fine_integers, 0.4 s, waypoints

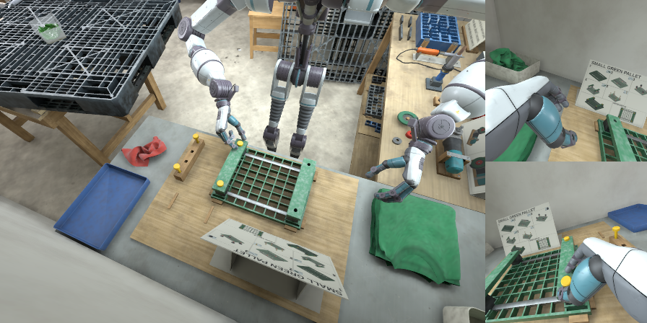R 469 -143 902, 18 72 -67, 96 -26 -2, 22, tips 21 29 154, 22 90 156, 8 55 93. L 544 414 992, 32 -63 -71, -89 -46 1, 60, tips 21 -18 153, 30 -98 155, 6 -99 155. Base. Camera 1027 136 1726, -48 -23 -85, -37 93 -5
46877,-14308,90194,-19778,-14987,-8635,2231,2133,2944,15363,2187,8959,15553,840,5471,9251,54374,41380,99189,22100,-13336,9094,6023,2123,-1769,15346,3040,-9796,15489,618,-9867,15478,0,0,0

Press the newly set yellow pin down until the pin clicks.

46879,-14308,89794,-19798,-14970,-8636,2048,2121,2959,15363,2267,8558,15419,807,5479,9171,54351,41417,99177,22096,-13338,9105,6078,2123,-1747,15348,3037,-9722,15491,621,-9873,15474,-9,-5,-1
